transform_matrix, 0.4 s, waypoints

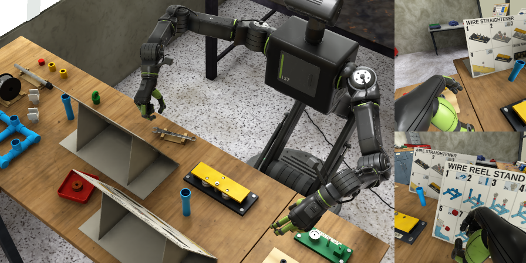R 555 -274 148, 1 51 -86, 100 0 1, 8, tips 18 31 107, 18 63 108, 7 44 74, -10 40 66, -22 39 59. L 629 290 132, 0 -54 -84, -100 -1 1, 75, tips 15 -2 125, 24 -92 126, 6 -92 126, -10 -40 66, -21 -39 59. Base. Camera 1491 682 1497, -52 -44 -73, -63 78 -2
right matrix: -0.001 1.000 0.011 0.555 0.861 -0.004 0.508 -0.274 0.508 0.011 -0.861 0.148; gripper: 0.008; thumb: 0.018 0.031 0.107; index: 0.018 0.063 0.108; middle: 0.007 0.044 0.074; ring: -0.010 0.040 0.066; little: -0.022 0.039 0.059
left matrix: 0.010 -1.000 -0.002 0.629 -0.841 -0.007 -0.541 0.290 0.541 0.007 -0.841 0.132; gripper: 0.075; thumb: 0.015 -0.002 0.125; index: 0.024 -0.092 0.126; middle: 0.006 -0.092 0.126; ring: -0.010 -0.040 0.066; little: -0.021 -0.039 0.059
base: 0.000 0.000 0.000

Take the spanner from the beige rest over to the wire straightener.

right matrix: -0.003 1.000 0.015 0.555 0.855 -0.005 0.519 -0.285 0.519 0.015 -0.855 0.146; gripper: 0.007; thumb: 0.018 0.032 0.106; index: 0.018 0.062 0.108; little: -0.021 0.039 0.059
left matrix: 0.009 -1.000 -0.002 0.629 -0.847 -0.007 -0.532 0.280 0.532 0.007 -0.847 0.135; index: 0.024 -0.091 0.126
base: -0.002 -0.085 -0.001
